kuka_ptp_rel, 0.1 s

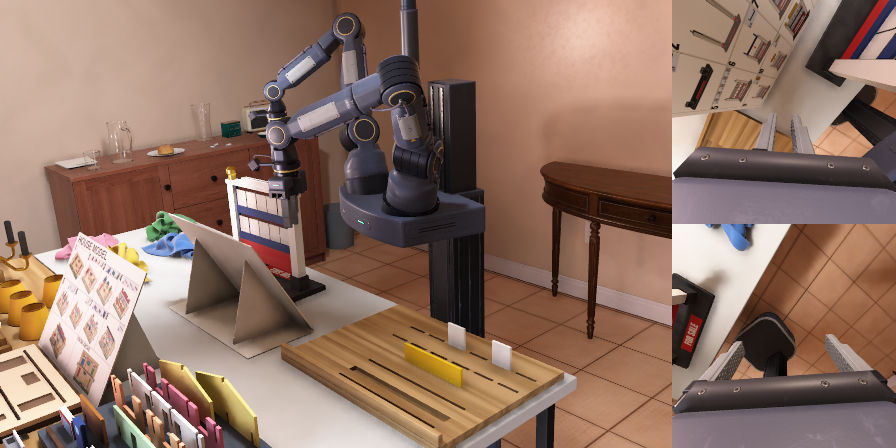R joints 4 -6 -30 120 -24 56 10, 269 -411 297, 0 0 -100, -52 -85 0, 110. L joints 41 35 58 108 126 -69 -5, 430 221 260, 0 -1 -100, -72 -69 0, 19. Torso joints 588. Base. Camera 865 1778 737, -32 -90 -29, -93 35 -7

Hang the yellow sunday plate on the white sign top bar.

L: PTP_REL {A1 2.44, A2 -1.57, A3 -1.34, A4 0.92, A5 0.63, A6 1.83, A7 3.77}
